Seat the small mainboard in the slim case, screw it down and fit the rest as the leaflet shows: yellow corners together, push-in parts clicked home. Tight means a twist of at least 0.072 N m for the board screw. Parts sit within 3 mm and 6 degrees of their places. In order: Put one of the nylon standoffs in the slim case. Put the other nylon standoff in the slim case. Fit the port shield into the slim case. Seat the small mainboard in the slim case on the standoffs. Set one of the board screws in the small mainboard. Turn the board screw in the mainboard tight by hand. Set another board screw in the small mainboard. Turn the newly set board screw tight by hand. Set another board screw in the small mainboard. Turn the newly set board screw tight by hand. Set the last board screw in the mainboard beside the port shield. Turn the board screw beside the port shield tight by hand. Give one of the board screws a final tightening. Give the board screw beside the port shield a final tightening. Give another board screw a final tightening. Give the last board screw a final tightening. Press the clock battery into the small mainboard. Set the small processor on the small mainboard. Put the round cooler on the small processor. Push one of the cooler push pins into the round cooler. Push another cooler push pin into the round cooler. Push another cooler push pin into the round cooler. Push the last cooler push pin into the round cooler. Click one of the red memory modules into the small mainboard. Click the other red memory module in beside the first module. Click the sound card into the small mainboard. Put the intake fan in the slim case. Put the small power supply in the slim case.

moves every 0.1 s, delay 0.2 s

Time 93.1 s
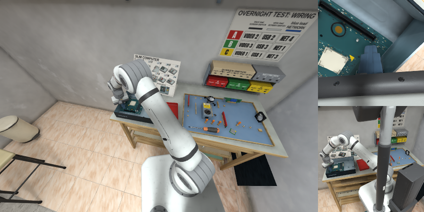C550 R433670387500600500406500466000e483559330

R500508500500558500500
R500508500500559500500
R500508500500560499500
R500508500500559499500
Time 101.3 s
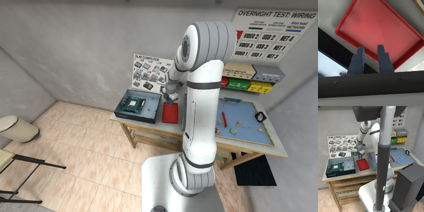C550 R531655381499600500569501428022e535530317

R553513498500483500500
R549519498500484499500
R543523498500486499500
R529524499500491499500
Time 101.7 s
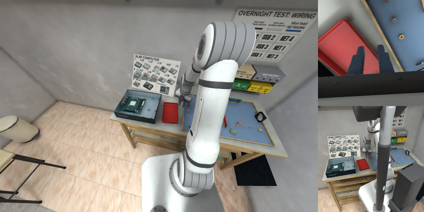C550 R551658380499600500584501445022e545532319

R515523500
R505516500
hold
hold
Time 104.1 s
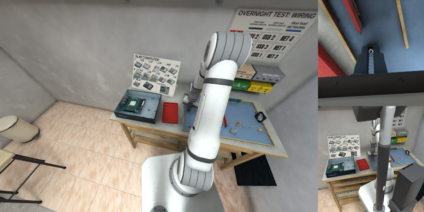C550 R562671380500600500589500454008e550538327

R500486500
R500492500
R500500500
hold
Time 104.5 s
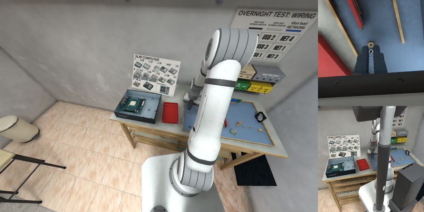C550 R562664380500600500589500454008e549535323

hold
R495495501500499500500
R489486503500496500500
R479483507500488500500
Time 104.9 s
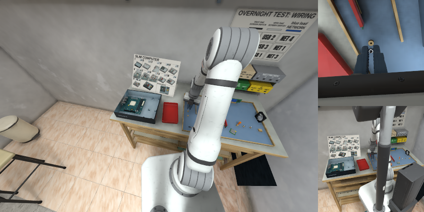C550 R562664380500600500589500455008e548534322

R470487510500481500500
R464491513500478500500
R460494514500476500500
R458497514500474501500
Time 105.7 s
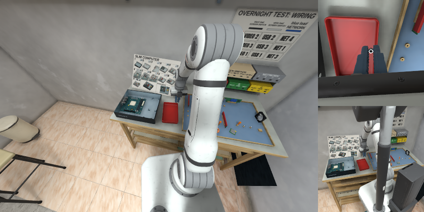C550 R533653390500600500599500513008e534533321

R457503514500469501500
R457504515500468501500
R458505515500468501500
R458504515500469501500
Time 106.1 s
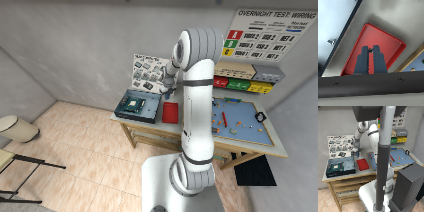C550 R515652396500600500583500556008e526537326

R458504514500470500500
R457505514500472500500
R457507514500473501500
R459511514500474501500
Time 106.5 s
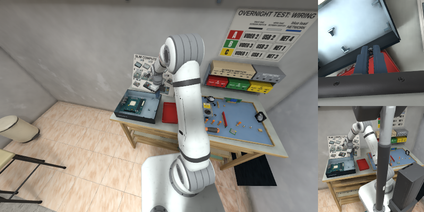C550 R496652403500600500549500587008e517542331

R461516514501476501500
R467522512501478500500
R475527509500480500500
R485528505500487501500
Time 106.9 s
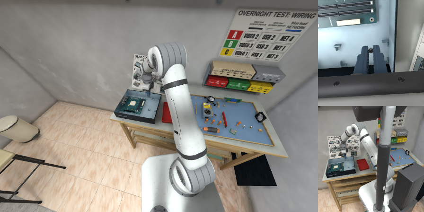C550 R479656409500600500514500599008e508550337

R493525502500494501500
R498516500
hold
hold
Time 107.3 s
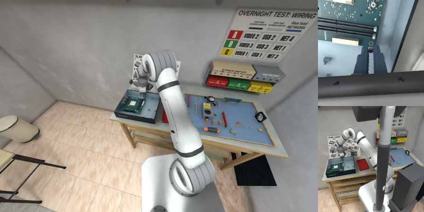C550 R473666411500600500497500600008e505556341

hold
R501509500
R501514500
R501514500
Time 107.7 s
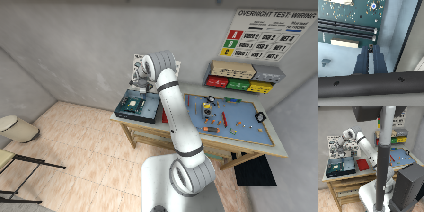C550 R473667411500600500497500600008e505556341

R501510500
R500507499
R500506499
R500506500
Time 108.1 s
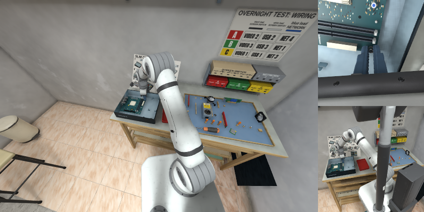C550 R473670411500600500497500600008e504558342

R500506500
hold
hold
R500505500500515500500
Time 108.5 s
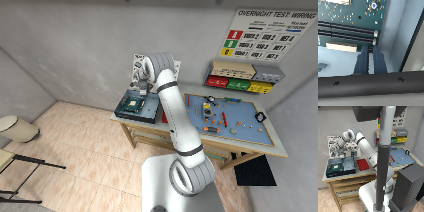C550 R473671411500600500497500600008e504558343

R500505500500529500500
R500505500500535500500
R500504500500534500515
R500504500500521500505
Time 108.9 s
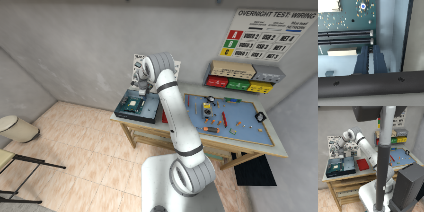C550 R473671411500600500530500595008e504558342

R500504500500508500500
hold
hold
hold
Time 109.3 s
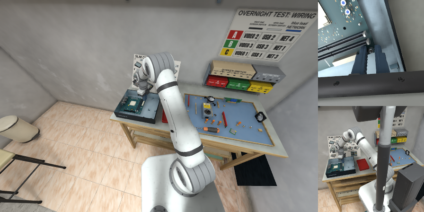C550 R473671410499600500548500588013e504558342

R500499500
R500495500500500499487
R500497500
hold
R500504500
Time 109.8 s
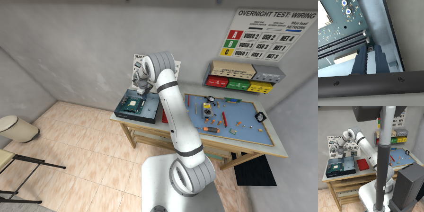C550 R473668411500600500548500588012e504557342

hold
hold
hold
hold
R500508500
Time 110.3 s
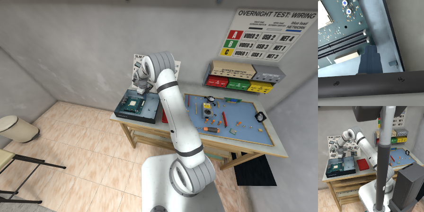C550 R473668411500600500548500588000e504557342

R500511500500504500500
R500510500500524500500
R500507500500547500500
R500507500500558500500
R500507500500560500500
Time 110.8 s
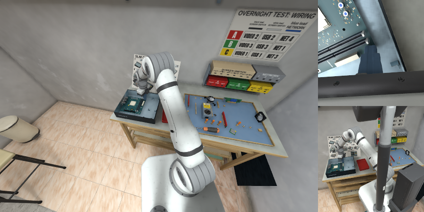C550 R473670411500600500568500573000e504558342

R500507500500560500500
R500507500500560500500
R500507500500561499500
R500507500500561499500
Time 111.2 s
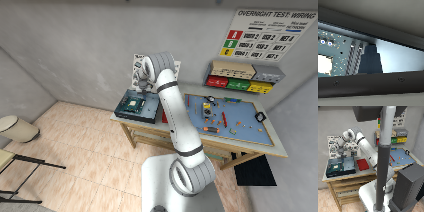C550 R473669411500600500599500483000e504557342

R500507500500560500500
R500507500500560500500
R500507500500560500500
R500507500500560499500
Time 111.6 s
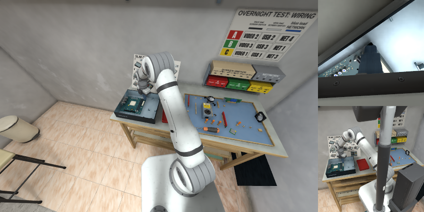C550 R473670411500600500558500419000e504558342

R500507500500561499500
R500507500501561500500
R500507500501560500500
R500507500500556500500
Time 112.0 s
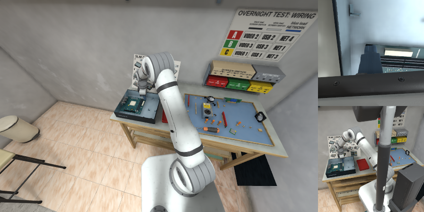C550 R473670411500600500473500404000e504557342

R500507500500536500500
hold
hold
hold
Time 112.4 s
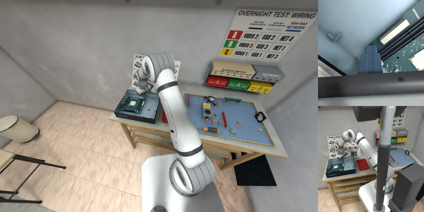C550 R473670411500600501420500440000e504557342

R501504500
R501501500499496500500
R500500500499476500500
R500501500500453500500
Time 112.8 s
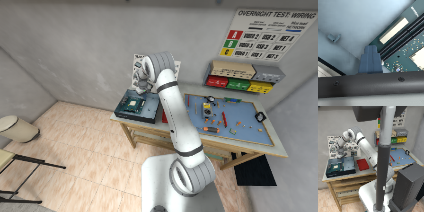C550 R473669410500600500421500439000e505557342

R500504500500442500500
R500504500500440500500
R500504500500440501500
R500504500500440501500
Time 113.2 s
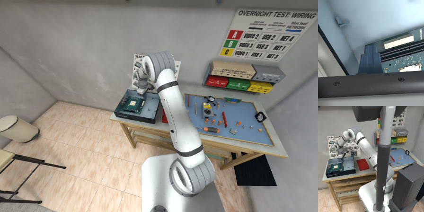C550 R473669411500600500477500403000e504557342

R500504500500440500500
R500504500500440500500
R500503499500440500500
R500503499499440500500
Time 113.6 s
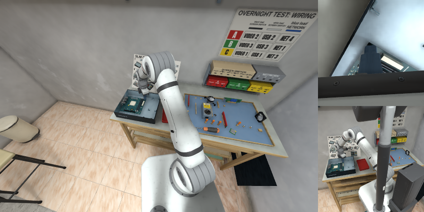C550 R473669411500600500562500421000e504557342

R500504500499440500500
R500505500500440500500
R500504500500440501500
R500503500500440500500
